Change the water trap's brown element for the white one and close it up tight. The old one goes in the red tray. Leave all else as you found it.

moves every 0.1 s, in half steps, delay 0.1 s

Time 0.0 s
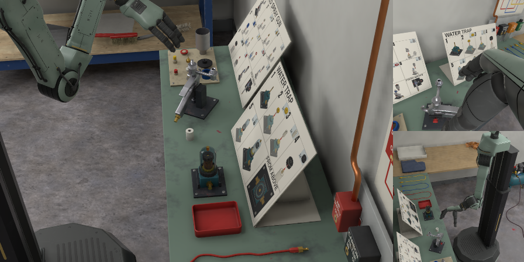C540 R473725646534589532570500428115t519487648i527625649m505626650r484626645e397734592

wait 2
Ri501500500m501500500r500488501
Ri502500500m502500500r500451492
Ri503500500m502500500r502430465
Rm502500500r503442438
Rr503475446
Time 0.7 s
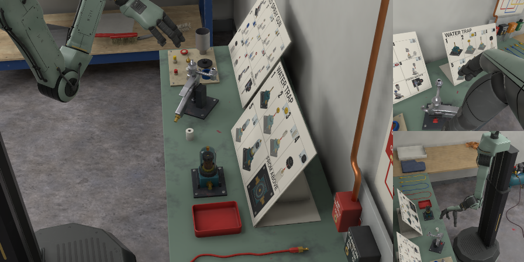C540 R473725646534589532569500428115t519487647i530625649m507626650r486553608e397734592

Rr501496472
Rr500500492
hold
hold
R500502500e498494494
Re494486490
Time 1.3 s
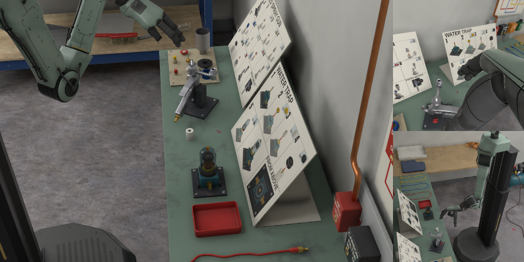C540 R473725646534589532570500428115t519487647i530625649m508626650r487548580e397734591

Re491480484
Re490476482
Re489472481
Re487468479
Re486466478
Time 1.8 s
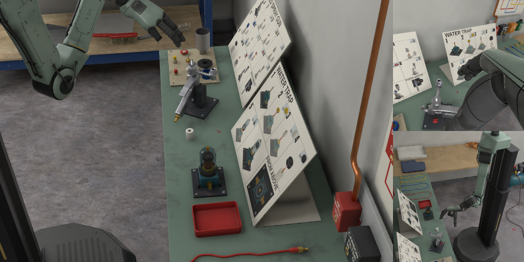C540 R473726646534589532569500428115t519487647i530625649m508626650r487548580e394727587

Re487464479
Re489466481
Re490468482
Re491470484
R500498500e492474488
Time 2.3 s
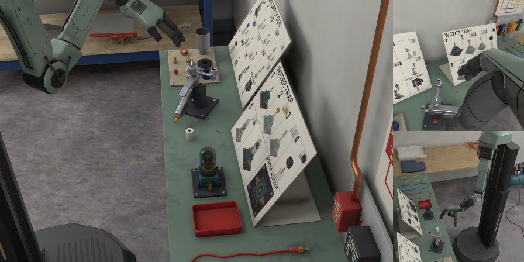C540 R473726646534589532569500428115t519487647i530625649m508626650r487548580e391717582

Re495480491
hold
Re497492497
hold
hold
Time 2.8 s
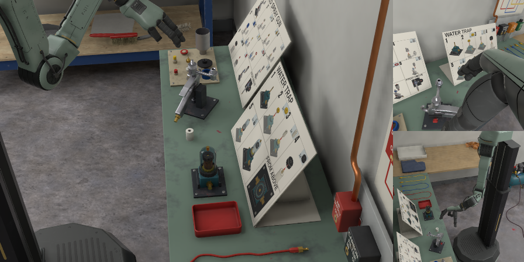C540 R473725646534589532569500428115t519487647i530625649m508626650r487548580e390714580

hold
hold
R504504483503508497500t500502501i500495501m500498500
R511510464505516493500t500506501i500492501m500494500
R518514445505520493500t500509501i500490500m500491500
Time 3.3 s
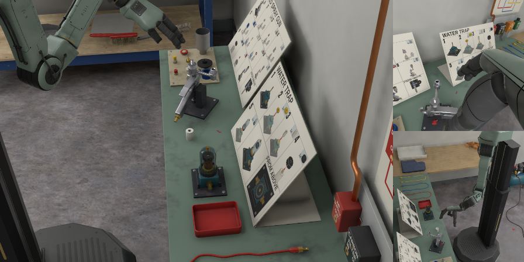C540 R474727642538587532565499424113t520489648i530619650m508623650r487548580e389714578

R520518432505520493500t500511501i500490500m500490500
R525520425503522495500t500509501i500490500m500490500
R525522422502524496500t500506500i500490500m500489500
R525524422500524497500t500503498i500490500m500489500
R525524422500524500500t500502498i500496500m500489500
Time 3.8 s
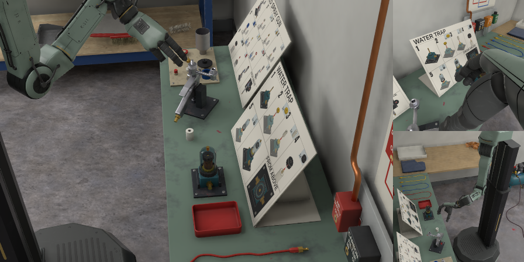C540 R481732621547585525548500412083t520502649i530603650m508606650r487548580e384715570

R528522423498524504500t500506500i500496500m500495500
R529522424497524505500t500509500m500496500
R529522424495524507500t500505500
R529522424495524510500t500504500m500499500
R528522425496526511500t500501500m500499500
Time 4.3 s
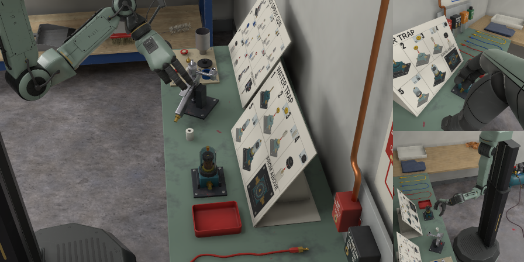C540 R489739599546588514527501404069t520510649i530599650m508599650r487548580e385715570

R528524425496526511500t500506500i500497500m500497500r500500499
R529524424498524513500t500501500i501500500m501500500r500501500
R531526423497524515500t500502500i500499500m501500500
R532526424497524518500i500501500m500502500
R532526424497524521500
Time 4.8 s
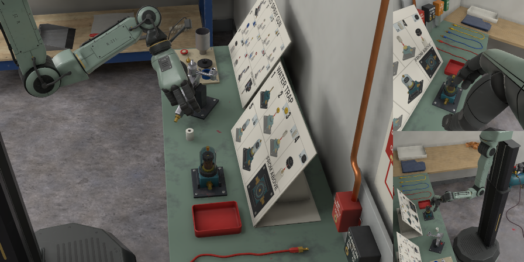C540 R496746578535594503504502400065t520514649i531598650m509598650r487549580e394714574

R532526424498524523500r500499500
R531528426500522524500
R527528434500522527500
R525528444502522527500
R521524460502520527500
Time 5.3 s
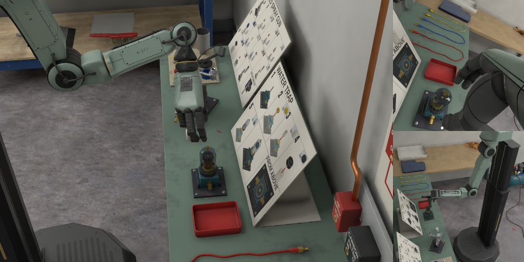C540 R503754560515599499484501401066t520514649i531598650m508599650r487548580e409711575

R514520477503518524500
R508510491502510514500
hold
hold
R498498501500500500500
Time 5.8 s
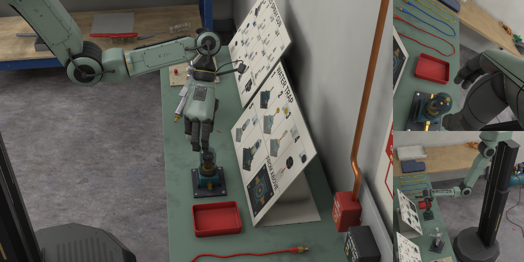C540 R505757555500600500474500403066t520514649i531598650m508599650r487548580e423707575

R500500500
R503508497500504500500t500503500i500497500m500496500
R508518493500514500500i500498500m500498500
R508530493500520500500t500515499i500493500m500493499r500501497
R505544496500522500500t500502500i500498500m500498500r500501500
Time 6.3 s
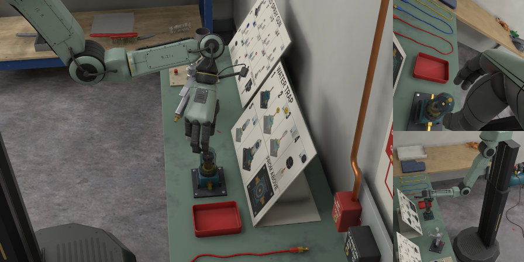C540 R506762554500600500465500406057t520519649i531595650m508595650r487548579e427705575

R503552497500524500500t500506499i500496499m500496499r500501500
R502552499500524500500t500495500i500501500m500501500r500500502
R502544499500524500500
R500534500500522500500
R498520501500526500500
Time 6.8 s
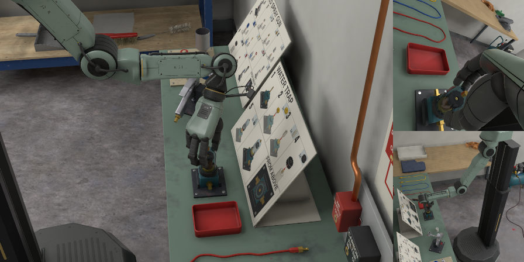C540 R506774554500600500445499416056t520519648i531594650m508594649r487549580e435701575

R500506500502536499500
R500500500502544499500
R500500500500546500500
R500498500501536502500
R500498500501516502500
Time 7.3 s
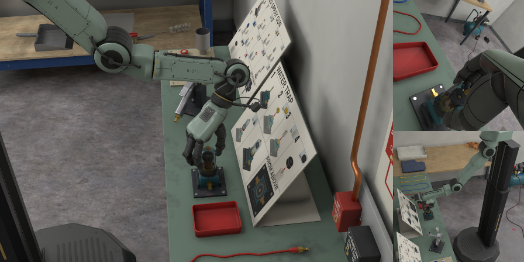C540 R506775554500600500418500442056t520519648i531594650m508594649r487549580e446694572

hold
R499500498500500500500
R500498500
hold
Rt500504500i500496500m500497500
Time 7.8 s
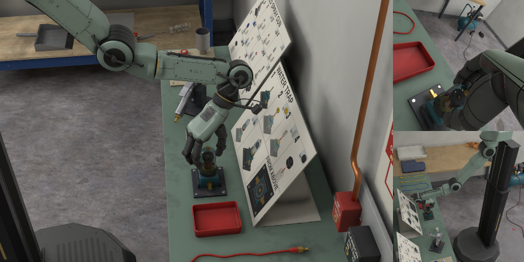C540 R506775554500600500417500444056t520519648i531594650m508594649r487549580e447693572

R500502500500498500500t500507500i500493500m500494500
Rt500505500i500495500m500491500
Rt500504500i500494500m500496500
R499500498500498500500t500498500i500495500m500496500
Rt500503500i500498500m500499500r500500499
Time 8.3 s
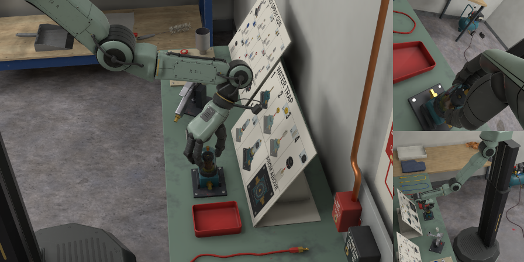C540 R506775554500600500418500443044t520523649i531586650m508587650r487549580e446693572

Rt500512498i500496499m500496499r500500497
Rt501520496i499493498m500493498r500500496
R500500500500478500500t501520496i499492498m500492498r500500496
R500500500500444500500t501521496i499490498m500490498r500500497
R500498500500422500500i499489498r500500497
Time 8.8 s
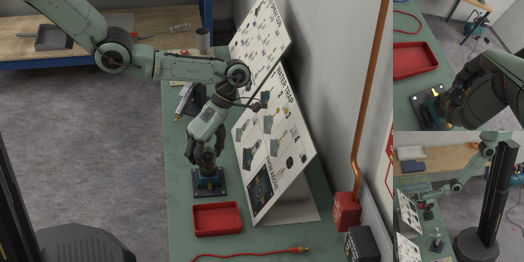C540 R506776554500600500431500428040t523526649i530586650m508584649r487549575e441697574

R499500498499414498500t497520496r500500497
R502500499499412498500t495520495m500492497r500501497
R502500499499412498500t495520495r500501497
R500500500499414498500
R497500500500416497500t499520496i499491498r500501497
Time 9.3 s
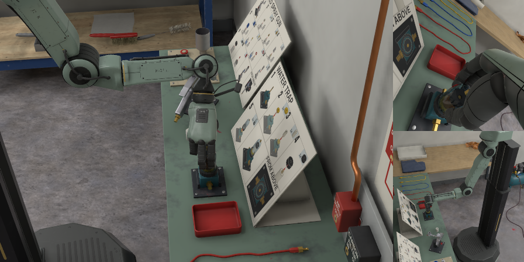C540 R506775554499600500506500400040t520525649i531585650m508585650r487550571e415710574

R497500500502420499500
R497500500499424498500
R499500498500428497500i499490498r500501499
R497500500502434499500
R497500500502440499500
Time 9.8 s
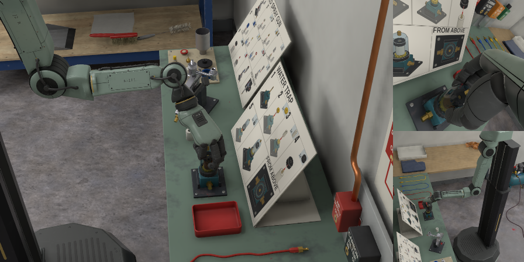C540 R506775554499600500569501428040t520526649i531585650m508585650r486552568e396714570

R499500498500444497500
R499500498500448497500
R499500498502450499500
R499500498502450499500
R499500498502452499500
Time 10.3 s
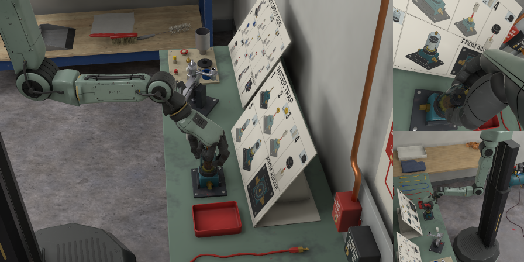C540 R506775554500600499596500471040t520526649i531585650m508585650r486552568e390715569

R499500498500452500500t500518496i499491498
R499500498501452502500
R499500498503452500500
R499500498503448500500
R499500498501446502500
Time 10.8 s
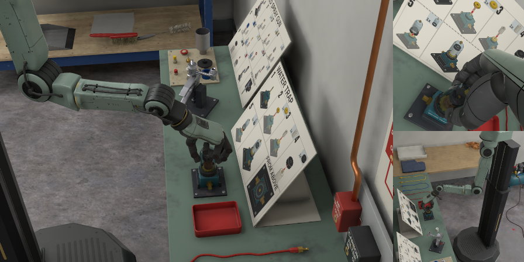C540 R506775554500600500598500518040t520526649i531585650m508585650r486552568e394714567

R500500500501444502500t500519496i498490498m500490497
R500500500501440502500
R500500500503434500500
R499500498503430500500
R500500500501424502500
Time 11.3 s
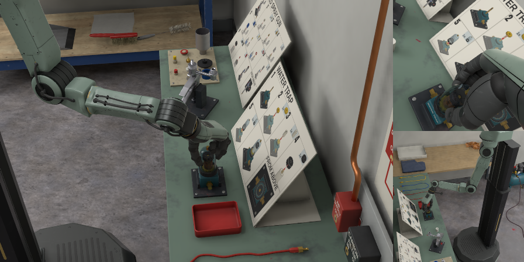C540 R506775554501600500571500571040t520526649i531585650m508586650r486552568e408711561

R500500500500418503500
R500500500501416502500
R500500500503416503500
R500500500500414503500
R500500500500414503500
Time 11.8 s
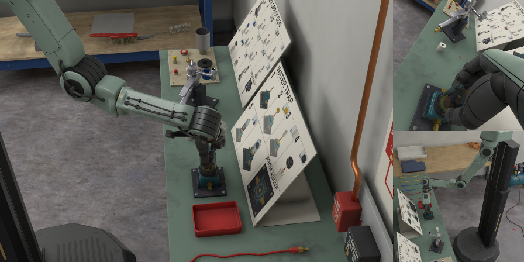C540 R506775554501600500499500600040t520526649i531585650m508585650r486552568e432701552

R500500500500414503500
R500500500500414503500
R500500500500414503500
R500498500500428503500
R498498501500462503500
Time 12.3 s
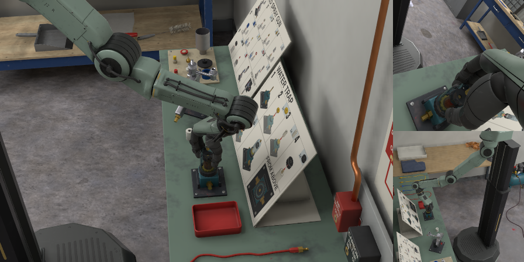C540 R506775553500600500429500570040t520526649i531585650m508585650r486552568e454685553

R498498501498488501500
hold
hold
Rt500512498i499494499m500494499
R500500500500502500500t500502500i500499500m500499500
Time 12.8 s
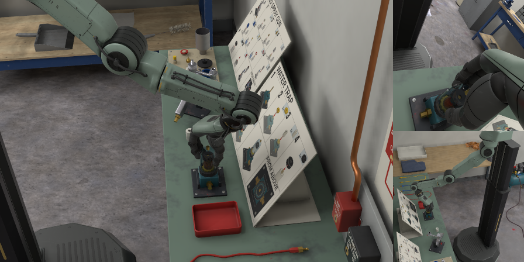C540 R506775554500600500425500566041t519525649i531585650m508585650r486552568e455684554

Rt501500500i500501500m500501500
Rt500499500i500501500
R500500500500502500500i500501500m500501500
R501500502500508500500t500499500i500501500m500501500
R500500500500538500500t500496500i500504500m500504500
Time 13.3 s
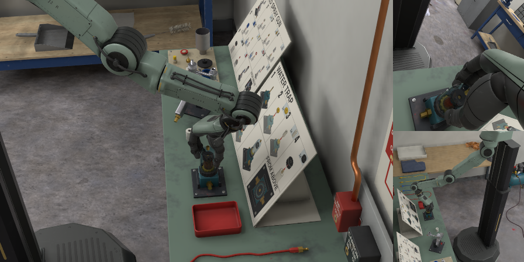C540 R506775554500600500428500569045t519523649i531587650m508587650r486552568e455685554

R500500500500570500500t500495500i500507500m500505500r500498505
R499500498500582500500t500497500r500497508
R497500500502586499500i500502500r500497508
R498500501502586499500t500501500i500499500r500499506
R498502501502586499500r500500504
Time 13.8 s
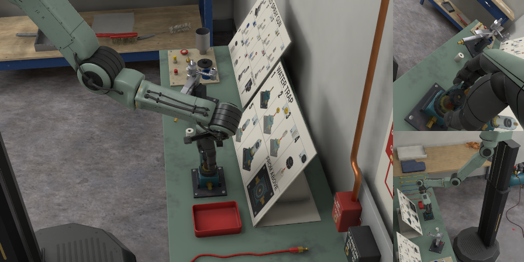C540 R506775554499600500494500600054t519519649i531593650m508592650r487548577e434700552

R500502500500586497500
R500500500499586498500
R500498500500586500500
R500500500500582497500
R498502501500576497500
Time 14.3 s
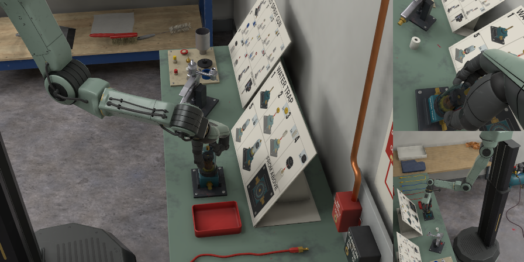C540 R506775554499600500568501573053t519520649i531592650m508592650r487548579e410711560

R498500501499572498500
R500500500499568498500
R501500502500560497500
R500500500499556498500
R500500500499554498500
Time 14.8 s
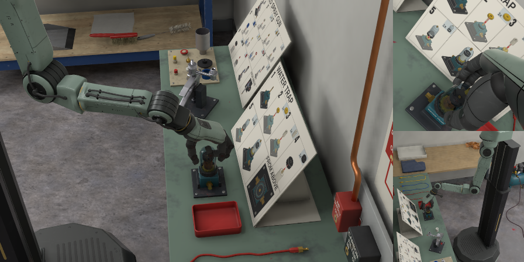C540 R506775554499600501598501520053t519520649i531592650m508592650r487548579e395714567

R501500502499552498500
R501498502499550498500
R500498500499548498500
R502500499497548500500
R500500500497548500500
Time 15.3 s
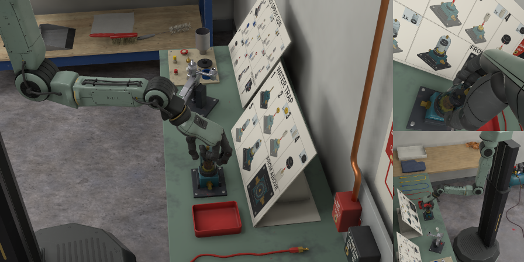C540 R506775554500600500596500472053t519520649i531592650m508592650r487548579e390715569

R500500500500548500500
R500500500500550500500
R501500502498554501500
R501500502498556501500
R501500502500558500500
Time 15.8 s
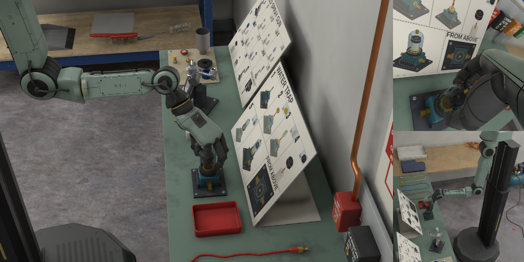C540 R506775554500600500571500429053t519520649i531592650m508592650r487548579e395714570

R500500500500564500500
R500500500500570503500
R501500502500574503500
R503500500500578503500
R501500502501582502500
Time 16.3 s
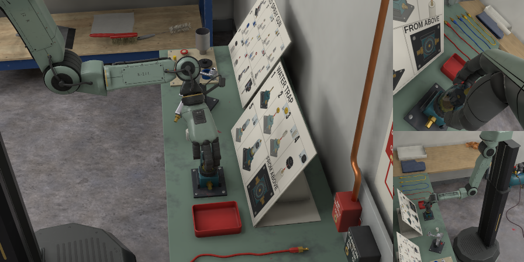C540 R506775554501600500510500400053t519520649i531592650m508592650r487548579e413711574

R501500502501584502500
R500500500500586503500
R500498500501586504500
R500498500503586503500
R502498499501584502500
